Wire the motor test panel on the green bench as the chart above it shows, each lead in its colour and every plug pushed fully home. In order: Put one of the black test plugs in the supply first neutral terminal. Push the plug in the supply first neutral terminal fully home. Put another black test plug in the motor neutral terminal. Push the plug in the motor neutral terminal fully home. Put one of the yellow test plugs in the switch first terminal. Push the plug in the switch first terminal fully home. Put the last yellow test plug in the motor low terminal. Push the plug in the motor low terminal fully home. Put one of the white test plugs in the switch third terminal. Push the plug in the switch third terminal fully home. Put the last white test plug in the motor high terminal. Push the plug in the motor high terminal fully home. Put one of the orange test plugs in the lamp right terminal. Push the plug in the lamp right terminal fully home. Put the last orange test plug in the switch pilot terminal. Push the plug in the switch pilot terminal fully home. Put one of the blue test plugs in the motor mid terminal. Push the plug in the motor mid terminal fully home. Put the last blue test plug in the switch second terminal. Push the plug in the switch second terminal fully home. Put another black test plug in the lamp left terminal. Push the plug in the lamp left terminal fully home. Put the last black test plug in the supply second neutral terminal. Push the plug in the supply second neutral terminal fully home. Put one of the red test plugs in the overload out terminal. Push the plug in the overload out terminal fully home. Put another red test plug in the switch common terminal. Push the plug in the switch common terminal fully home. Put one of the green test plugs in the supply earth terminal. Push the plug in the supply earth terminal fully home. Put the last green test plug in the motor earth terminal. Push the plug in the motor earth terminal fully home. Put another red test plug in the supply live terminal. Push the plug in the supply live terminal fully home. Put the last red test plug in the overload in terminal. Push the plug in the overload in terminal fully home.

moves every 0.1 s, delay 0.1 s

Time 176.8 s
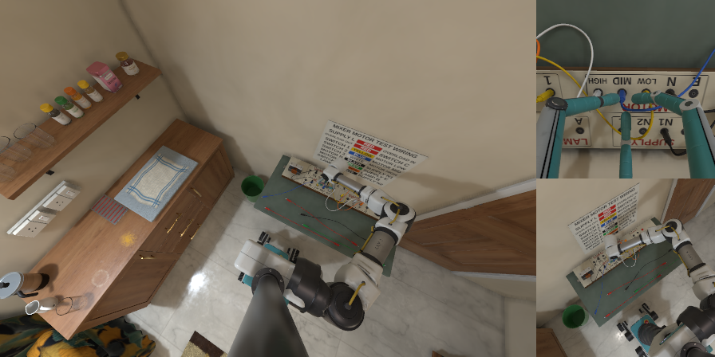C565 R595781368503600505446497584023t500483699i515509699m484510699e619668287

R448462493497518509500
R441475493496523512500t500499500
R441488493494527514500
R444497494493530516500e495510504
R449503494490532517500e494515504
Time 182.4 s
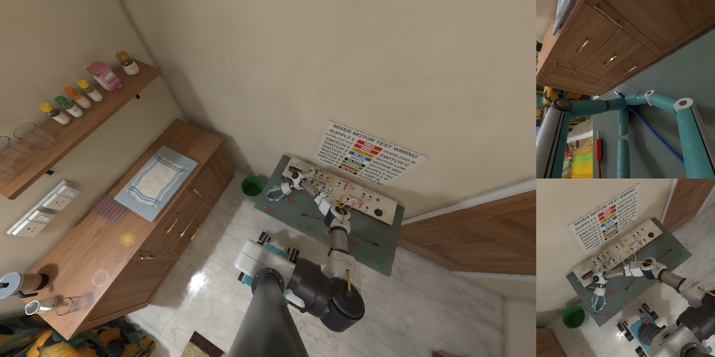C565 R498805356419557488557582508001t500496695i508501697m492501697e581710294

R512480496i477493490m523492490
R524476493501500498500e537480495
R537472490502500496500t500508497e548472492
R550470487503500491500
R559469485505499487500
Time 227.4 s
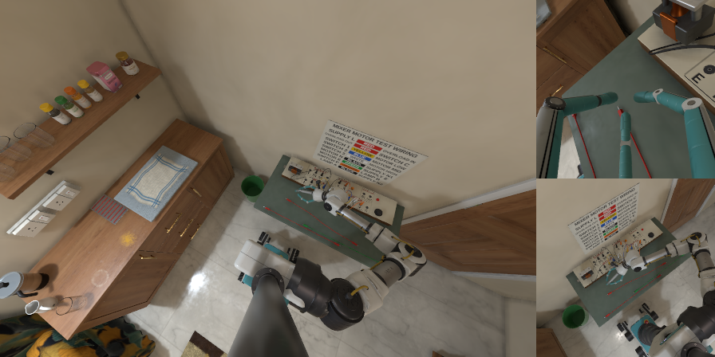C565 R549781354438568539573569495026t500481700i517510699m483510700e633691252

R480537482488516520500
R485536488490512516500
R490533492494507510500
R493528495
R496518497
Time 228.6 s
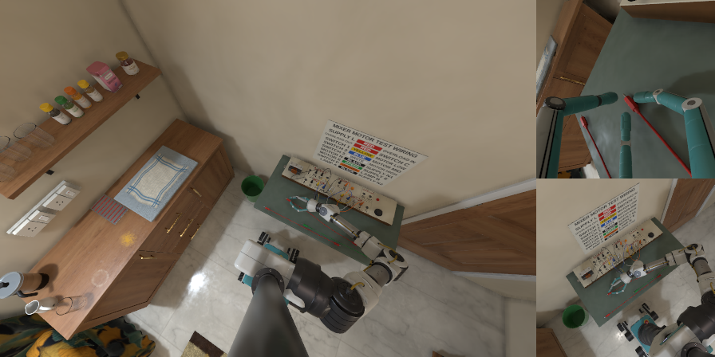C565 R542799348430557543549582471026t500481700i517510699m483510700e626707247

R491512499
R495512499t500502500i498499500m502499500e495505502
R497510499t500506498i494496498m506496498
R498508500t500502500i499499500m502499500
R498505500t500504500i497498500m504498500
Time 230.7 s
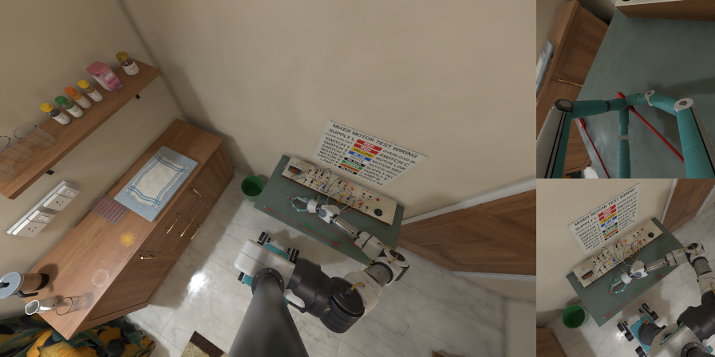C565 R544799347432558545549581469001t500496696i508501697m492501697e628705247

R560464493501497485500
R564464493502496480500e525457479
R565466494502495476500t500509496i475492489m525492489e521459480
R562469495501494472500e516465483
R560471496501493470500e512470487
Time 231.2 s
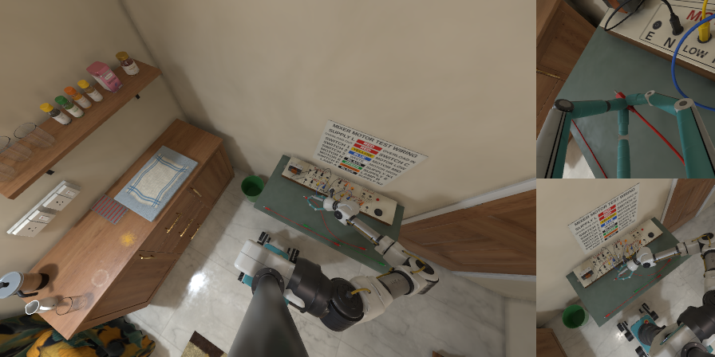C565 R571785345446572543569568474001t500496695i508501697m492501697e638688237

R556474497500491468500t500510496i478490490m523490490
R554476498499490467500m523490489
R552479499497490466500
R551480500496490465500
R551481501495489465500e501486514
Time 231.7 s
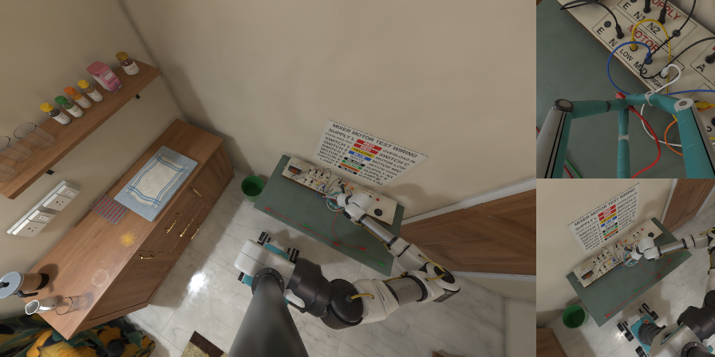C565 R599775343480590538595527485001t500497695i508501697m492501697e642677235

R551483502494489465500e500487517
R553485502493489466500e499488519
R555486503492490467500
R559488504491490469500
R563490506490491471500
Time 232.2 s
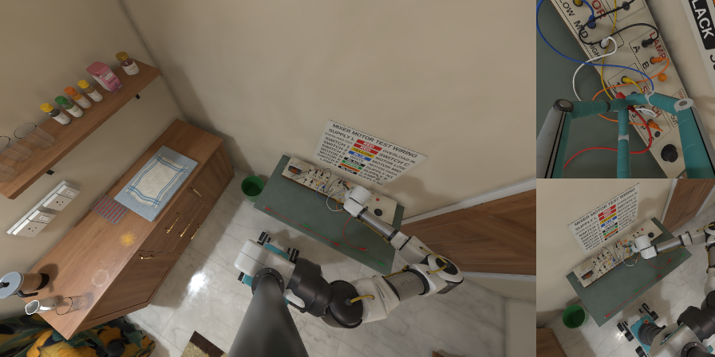C565 R626769343523593530597475502001t500497695i508501697m492501697e642672242

R567495508490492474500e496497519
R570500510491494477500e495498520
R570509513492495480500
R566519516493496483500
R552531515495497489500
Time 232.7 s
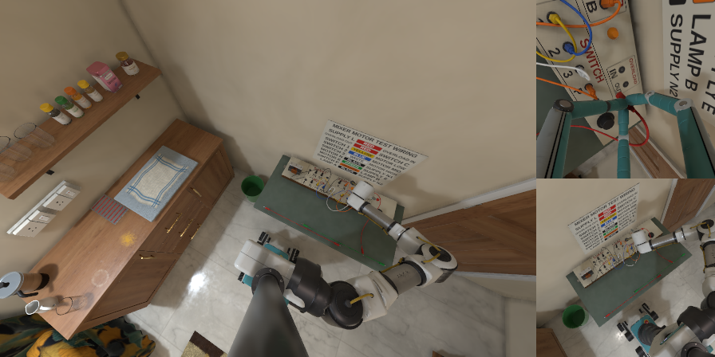C565 R659767347554581521579442519001t500497695i508501697m492501697e640671250

R537539513e487523521
R521538508e488522516
R510531504e490519512
R503518502e494512506
R499508500
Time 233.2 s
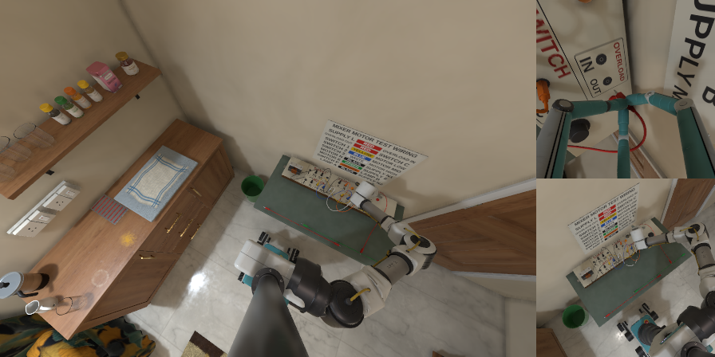C565 R676782352561577519573436524001t500497695i508501697m492501697e634680259

R498501500
hold
hold
R498505499501500497500
R498510499502500494500
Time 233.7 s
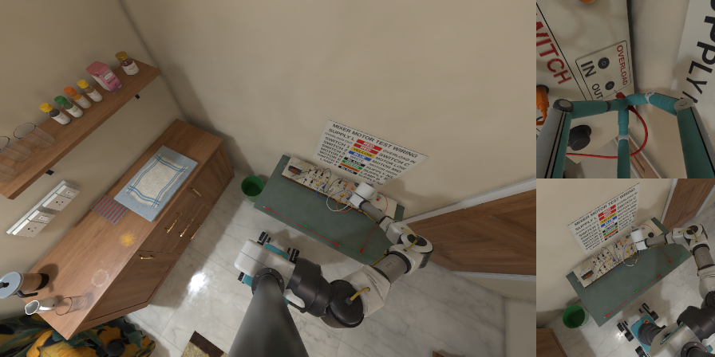C565 R677784352561576519573436523001t500497695i508501697m492501697e634681259

R498511498
R499507499
R499504499
R498505499
R498505499
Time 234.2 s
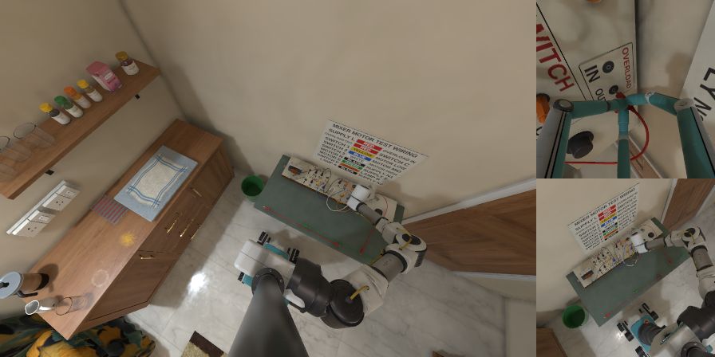C565 R677789352565573521570432522001t500497695i508501697m492501697e632685260

R499505499
R499506499
R498506499
hold
hold
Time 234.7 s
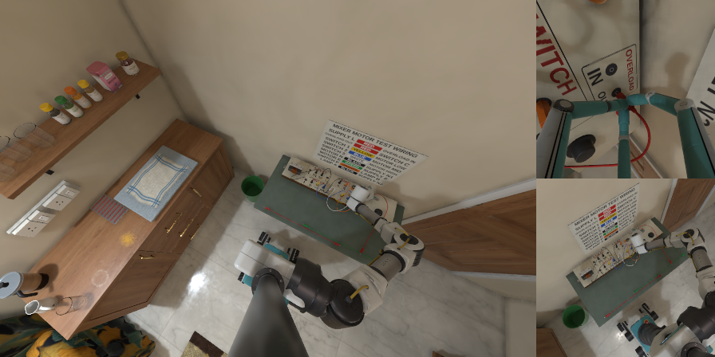C565 R677790352565573521569431522000t500498695i508502697m492502697e632686261

hold
R499501499t500507497i480491491m520491491
R499500500t500499501i490497496m510497496
Rt500489504i501503501m498504501
Rt500486504i506506502m494506502
Rt500489503i507507502m493507502
R499498499500500501500i506506502m494506502
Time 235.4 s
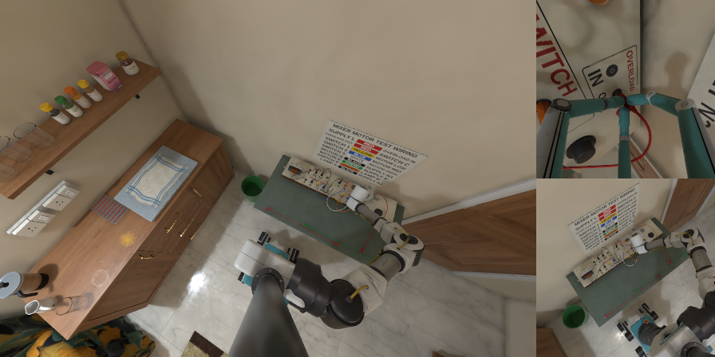C565 R677791352565573521569432522009t500488698i510504698m490504698e632686261

R500497499499500507500i502502501m498502501
R503495500499499514500e507485496
R505493501498498521500i499499500m501499500
R507492500498498526500
R507492500498498529500
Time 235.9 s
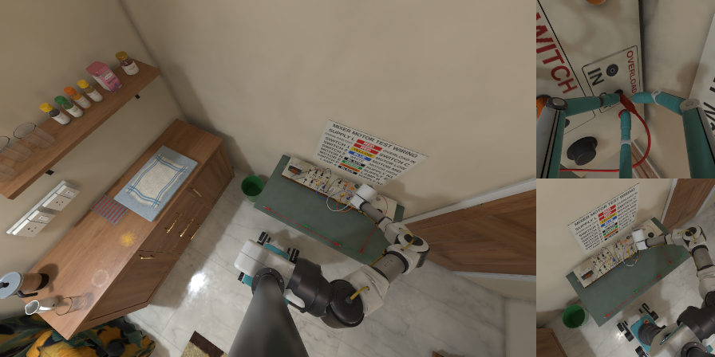C565 R677791352554582520578442524021t500484699i515509700m485509700e633682259

R507493501498497529500
R507493502498497526500
R504495502499498523500t500502501i497498500m503498500
R500496501499499515500t500504501i495497500m505497500
R497498500t500505500m505497500
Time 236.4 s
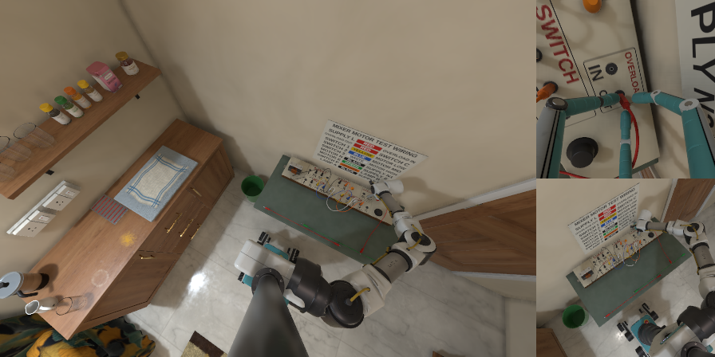C565 R679790352516597519594479528020t500484699i514508700m486508700e633678263

R496500499t500506500i495497500m505497500
R497500499500500500500t500506500i495497500m505497500
R498501498t500501500i495497500m501499500
R498502498t500507497i492495497m509494496
R498503498t500516493i481489491m520488491
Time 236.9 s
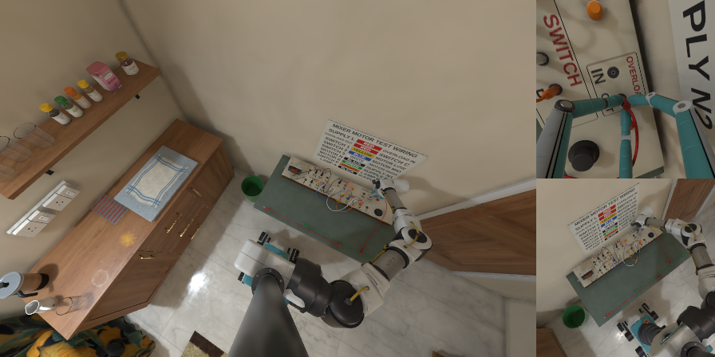C565 R678790353510598519595485529008t500490701i509505701m490506701e632678265

R498504498t500524490i472484485m529483485
R498505498t500524490i471483484m531482484
R498506497
R498508496m530481485
R497510496
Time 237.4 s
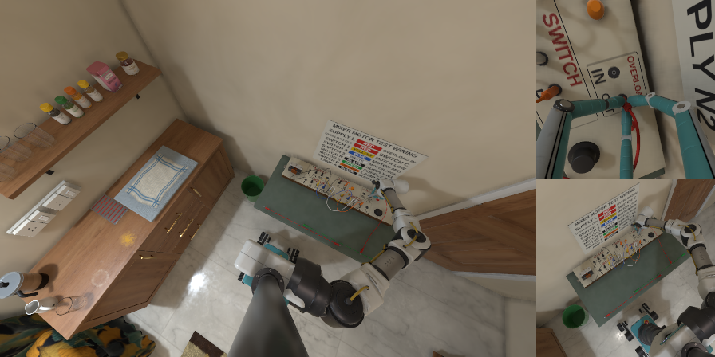C565 R678791353510598519595485529005t500493698i507505700m492507700e632679265

R498511496
R498513496
R498514496
R498512497
R498512497
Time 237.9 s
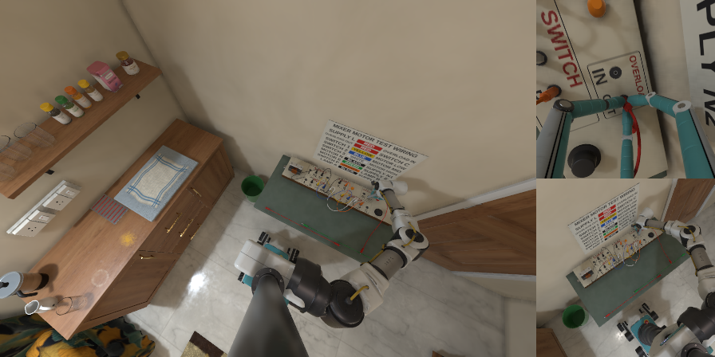C565 R679793353510598519595484529005t500493698i508505700m493507699e632681266

R498512497
hold
hold
R498505498t500511497i485491494m515490494
R499500499t500499500i499500500m500500501e499498504
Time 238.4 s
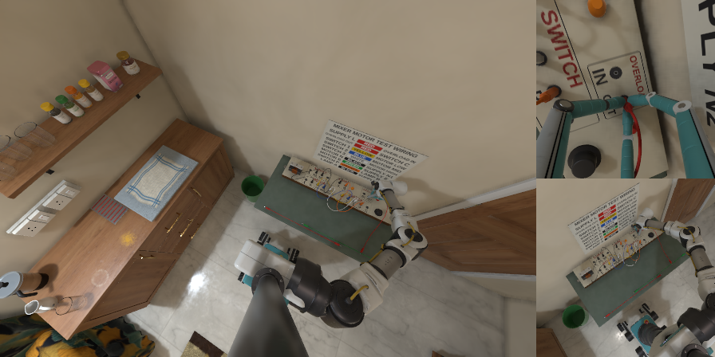C565 R680793353510598519594484529005t500493698i508505700m493508699e633681267

R499499500i501500500m499500500
R498498499t500499500i501501500m499500500
R498490498t500499499i501501499m498501499
R497480496t500498500i502501500
R495468491t500491500i507504499m493503499
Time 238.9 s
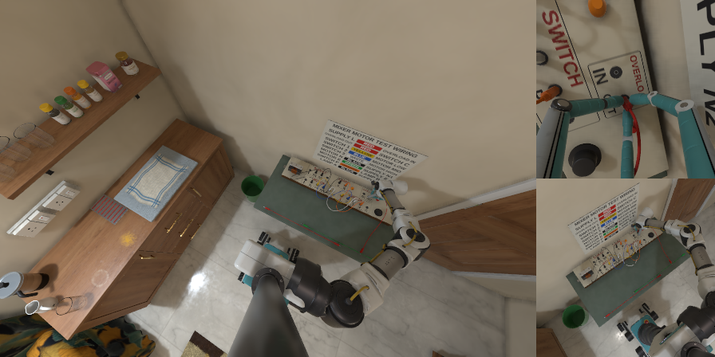C565 R678792352510598518595485529011t500490698i511507700m491509700e631679265

R492460483499499501500t500490501m493501500
R489454471496497503500t500494501i504502499
R486453459492495505500t500498501i501500500e518470467
R483458451487492508500e513473473
R482465447483489512500e507479484
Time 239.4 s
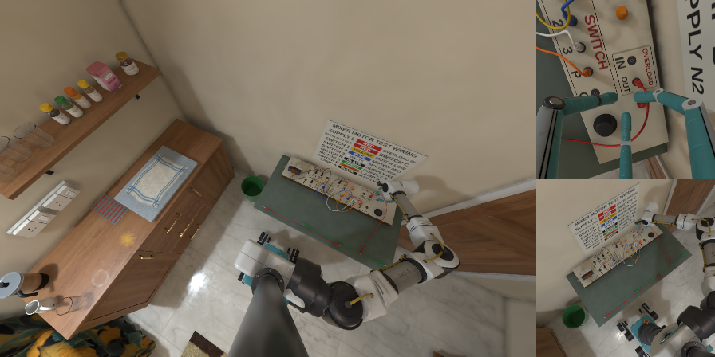C565 R674774341506599513594490533026t500481699i517510699m484510699e639668252

R482474447479487516500e501489501
R483480449477485519500e496496516
R484486452476484521500e491504529
R484488455477484522500e488509536
R484492454477484524500
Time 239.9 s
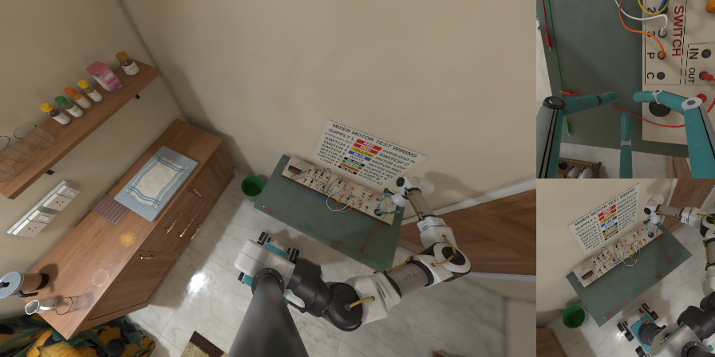C565 R666765316482597481583525550026t500481699i517509699m484510699e641662250

R484494453478485525500
R482497450479486526500
R481499448481488525500
R480502445484490522500
R480505444487492519500e496522497
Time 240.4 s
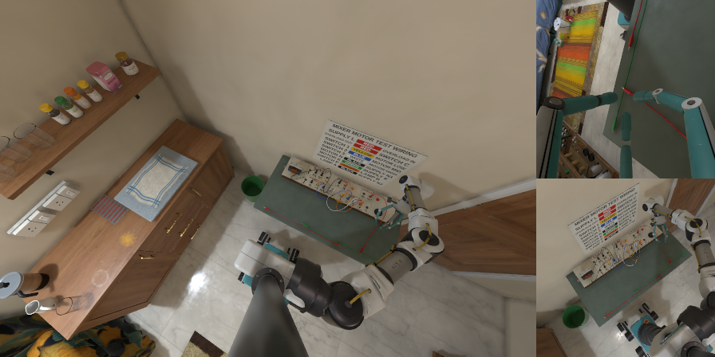C565 R658762292457574448554567551026t500481699i517509699m484510699e634670263

R481509447490494515500e501516487
R484513455493495511500e502514487
R488516468
R491517479498499503500
R495512489
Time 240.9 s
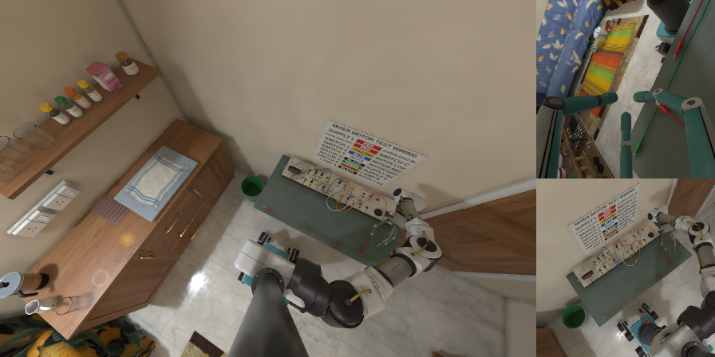C565 R651767272450558436536581546026t500481699i517509699m484510699e636676257

hold
hold
hold
hold
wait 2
R497502499e497513499
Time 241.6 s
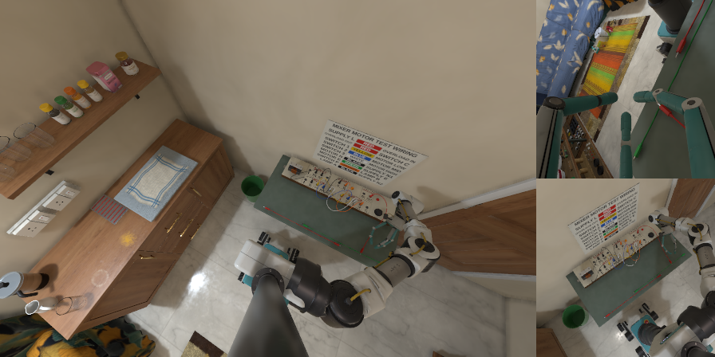C565 R650769270449557436535582545026t500481699i517509699m484510699e635679256

R497509499e497525495
R497518498e497533496
R498525499e496535502
R498529500e495534507
R498529500e496533507
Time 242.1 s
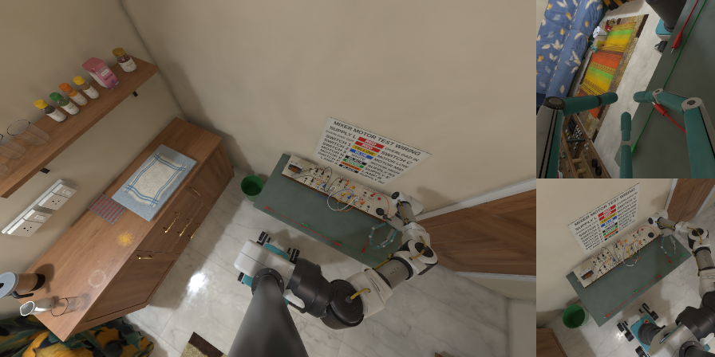C565 R650770270449557436536582545026t500481699i517509699m484510699e635681254

R498527499e497532505
R498523498e499528502
R498521498e500526502
R498522499e500526503
R498524500e500528503
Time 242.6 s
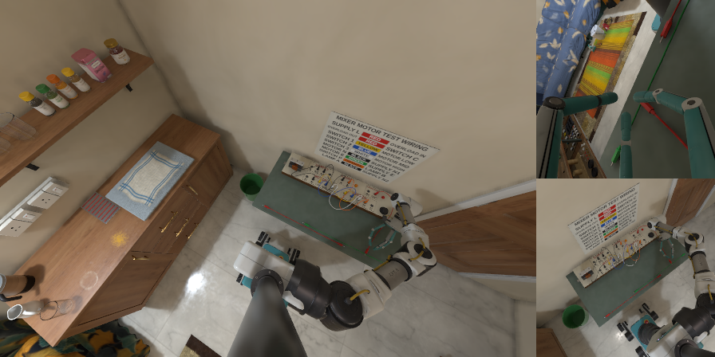C565 R649771268449557436536582545026t500481699i517509699m484510699e635682252

R498525500e500530502
R498522499e502528500
R498515499e504523497
R498507499
hold
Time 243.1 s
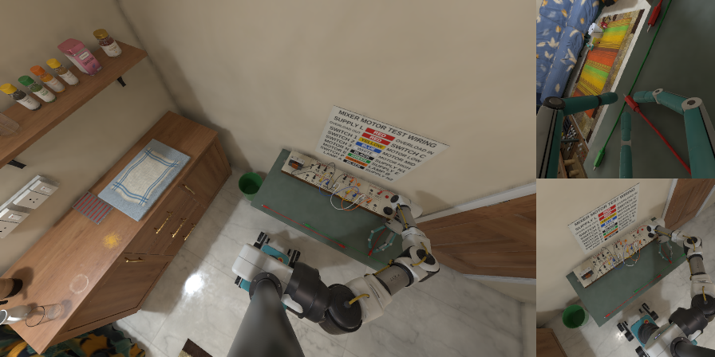C565 R648770265449557436536582545026t500481699i517509699m484510699e634682248

hold
hold
hold
R497504494e499501502
R496509490e499501501
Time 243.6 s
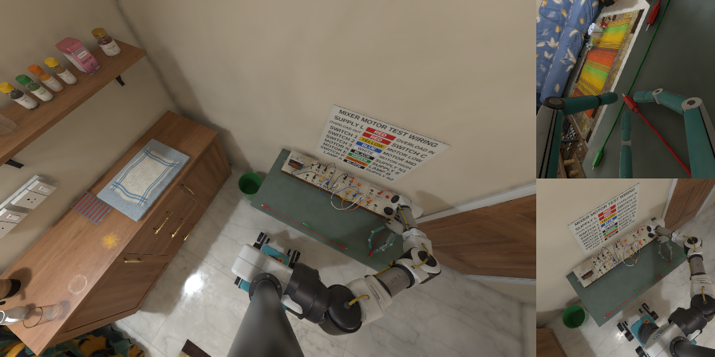C565 R647770265449557436535582545026t500481699i517509699m484510699e635682247

R496512490500501500500e497503502
R497512495t500502500i498499500m501499500
R498510498t500505499i494497498m506496498
R498508499t500502500i498499500m501498500
Rt500504500i497498500m503498500
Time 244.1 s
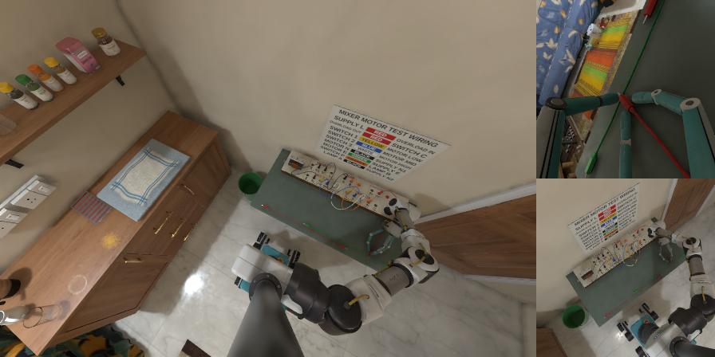C565 R647775262448557436536582544018t500484699i514507698m487507698e634683247

Rt500503501i498500502m502500502
R498501499t500503499i497501500m503501500
Rt500510496i487495495m513495495
Rt500501500i499503500m501503500
Ri501504501m499504501
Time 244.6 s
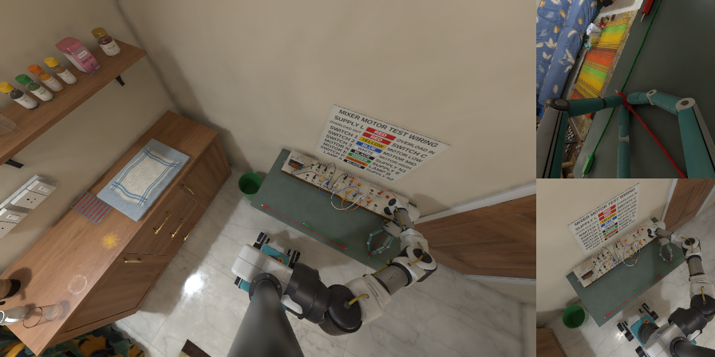C565 R647776262448557436536582545007t500492697i510502698m489502698e634684248

Rt500498501i496502500m504502500
Rt500509496i486495495m514495495
Rt500517493i476490490m524490490
Rt500517493i474489488m526489488
Ri476492490m524492490
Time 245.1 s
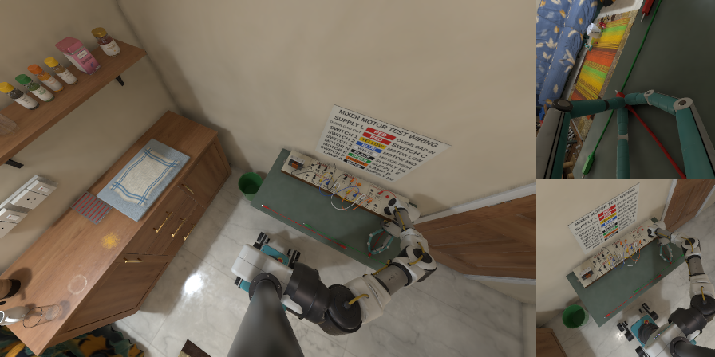C565 R647776262448557436536582545002t500494696i508500697m492500697e634684248

R498498499t500513495
R498495499
R498490499i476492489m524492489
R498482501
R499475505502500499500
R499469513507499500500t500510496i475490488m525491488
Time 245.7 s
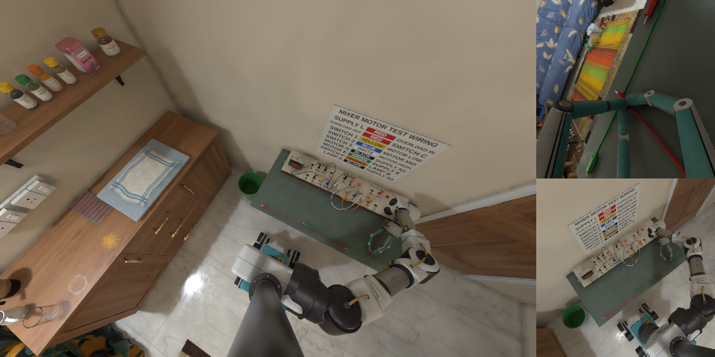C565 R647773262448557436536582545001t500496696i508501697m492501697e635682247

R501465519513498500500
R502463526521496500500
R503462531528494500500e512469467
R504465532534492499500e511470459
R505470532537491498500
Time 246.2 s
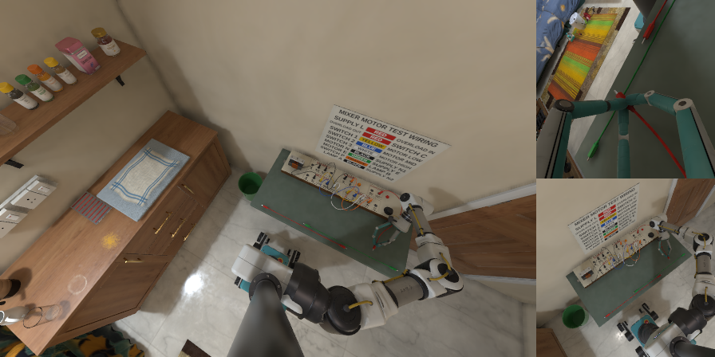C565 R648760272452571449534569564001t500496696i508501697m492501697e640671236

R505475529539490496500t500509496i474491488
R505479527540489495500
R505481526540488493500
R505484526539487491500i474492488m526492488
R506487527539487489500
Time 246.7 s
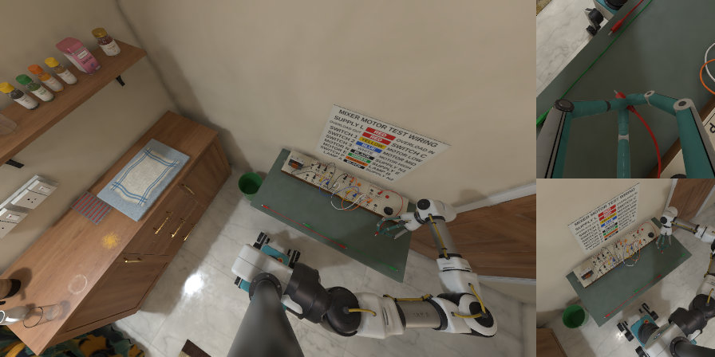C565 R652751289462592491522518596001t500496696i508501697m492501697e643662213

R507489528538487488500
R509492531537488486500
R511494535535488485500
R513499539532490485500t500508497m527492488
R515503542528491486500m527493488
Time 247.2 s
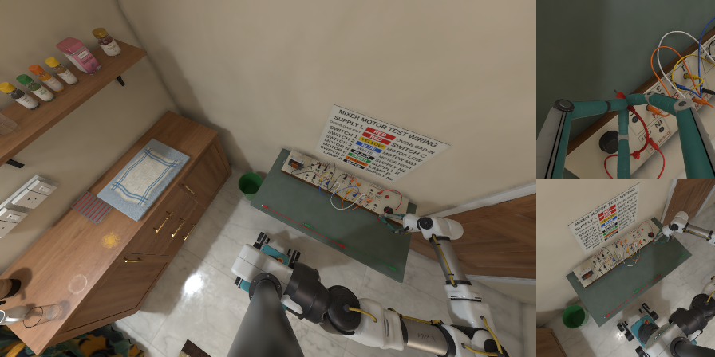C565 R657747306477590538500461592000t500497695i508501697m492501698e640660195

R516511540521494488500
R515517536515496492500e504510520
R511521527508498495500i473492487
R508519518504500498500
R503513509m528493487
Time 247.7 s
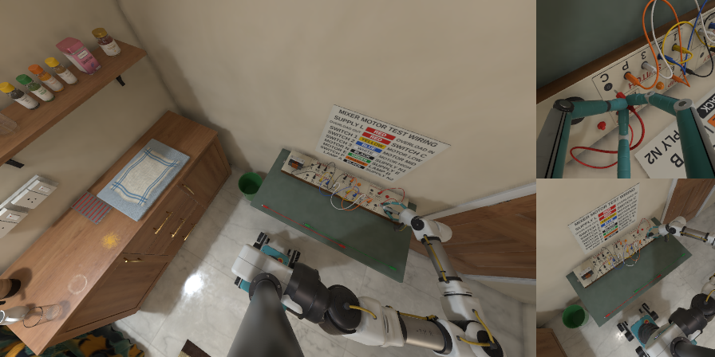C565 R664751324485577562483436575001t500497695i508502697m492501698e641663199

Rt500511495i477490489m524490489
hold
hold
R497503499503500498500
R497508498506500498500t500510496
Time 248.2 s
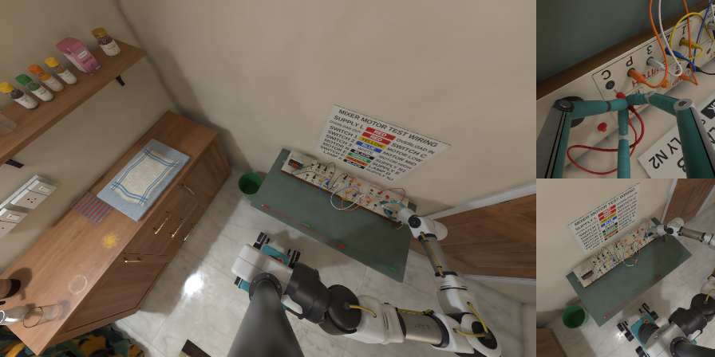C565 R666755327486576563483436575000t500497695i508501697m492501698e641665202

R497509497505500498500
R498506498
R498505499
R498505500
R498505499
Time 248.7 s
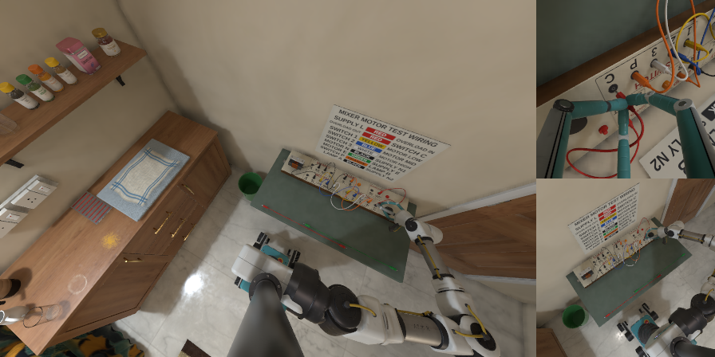C565 R665758327487573567482432571000t500497695i508501697m492501698e641666201

R498505499
R498505498
R498506498
hold
hold
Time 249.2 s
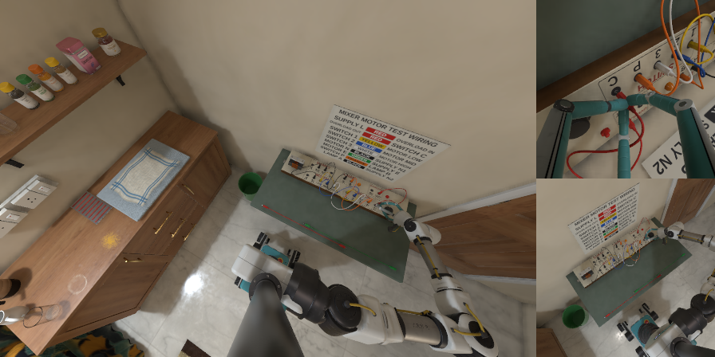C565 R666760327487573567482432571000t500498695i508502697m492501698e641667202

hold
R498500500m523490489
Rt500504499i484493493m517494493
R498499500t500494503i496500499m504501499
R498499500t500487505i505505502m495506502
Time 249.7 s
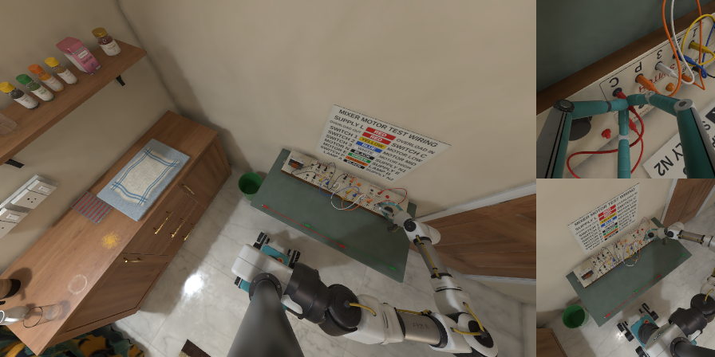C565 R666761327487573567482432571000t500497695i508502697m492501698e641667202

Rt500487504i506506502m494507502
R498499501499500500500i507507502m493507502
R497497502492500498500m496504501
R496495504484500496500i501501500m499501500
R495493508476501494500i499499500m501499500
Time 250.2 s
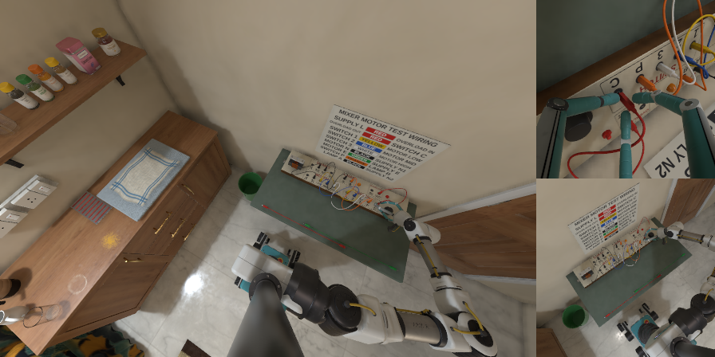C565 R665761327487575565482434573022t500483700i515509700m485509700e641667203

R495493509471501493500
R496493510468502492500e504496558
R497494510467502492500e501494568
R497494509470501492500
R497494507474501493500t500504500i497498500m503499500
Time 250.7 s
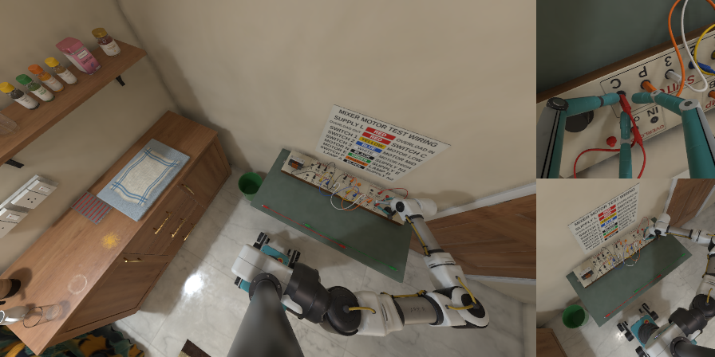C565 R665761328496596528478472593020t500483700i514508700m486508700e642665222

R497496504483501495500t500506500i495497500m505497500
Rt500506500
Rt500506500i495497500m505497500
Rt500506500i495497500m500500499
Rt500502499i499499499m502499499
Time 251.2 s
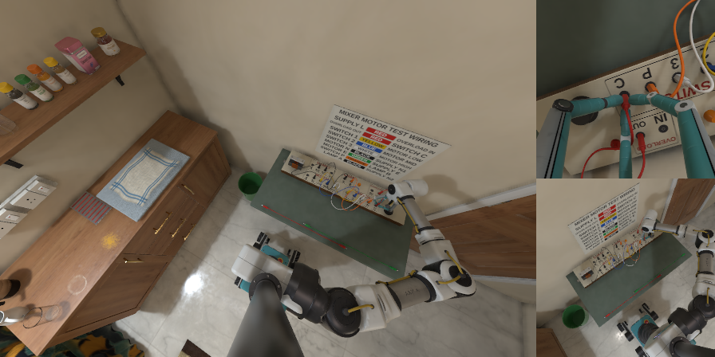C565 R665760328503600505478496598009t500490700i509506700m490506700e641664237

Rt500511496i488493495m513492495
Rt500517493i480488491m522487491
Rt500518493i479487490m523487490
R499500500
R499501500
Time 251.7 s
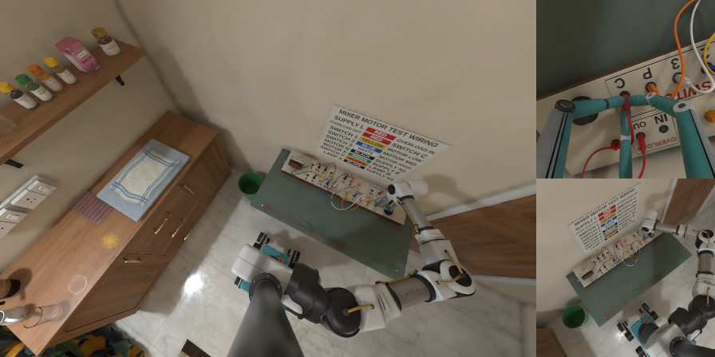C565 R665760328503600505478496598006t500492699i508505699m491505700e641664237

hold
R498502499t500519493i477486489m524485489
R498504499t500521491i474485487m527484487
R498505499t500523490i472483485m529483485
R498507498
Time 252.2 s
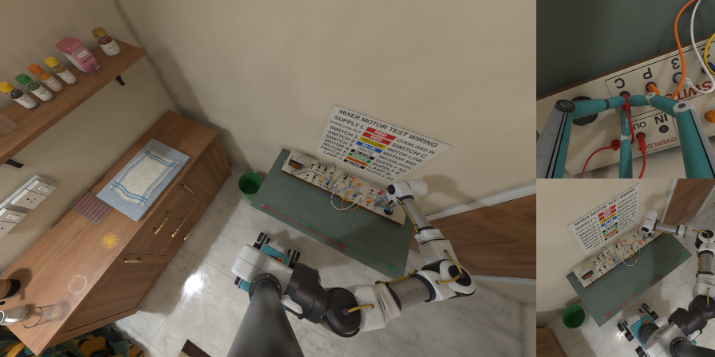C565 R665760328503600505478496598005t500493699i507505699m491506699e641664238

R498508498i472483486
R498510497
R499512497
R499514497
R499516497
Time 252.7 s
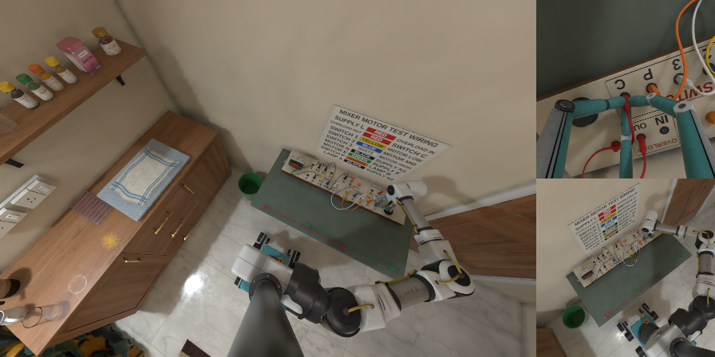C565 R666761328503600505478495598005t500493699i507506699m491506699e642665238

R498515497
R498514497
hold
R498514498
hold
hold
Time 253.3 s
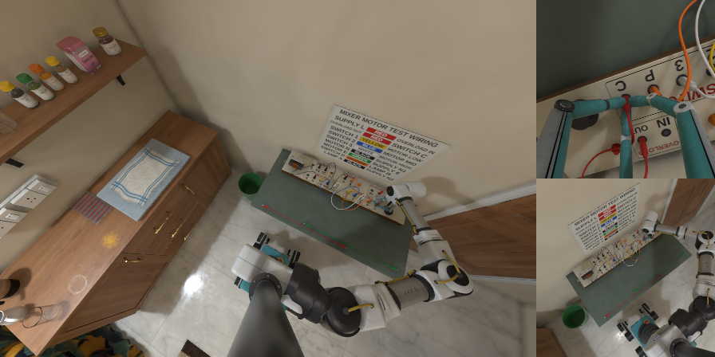C565 R667763328503600506478495598005t500493698i507506699m491506699e643666238

hold
R498506499t500518493i476484488m526484488
R498499500t500506497i489492494m513492494
R498498500t500492500i504500499m498500499
Rt500488501i509504500m492504500
R498497499t500488502i510505501m491505501
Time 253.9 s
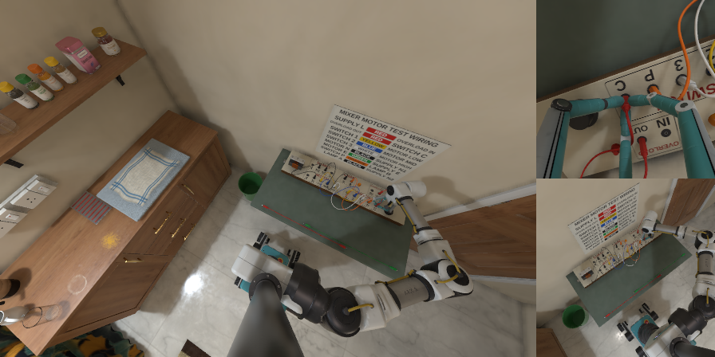C565 R665762327503600505478496598009t500489698i509506698m490506699e641666237

R498495499m492505501
R498494500t500499500i502501500m498502500
Rt500501500
Ri499500500m501499500
hold
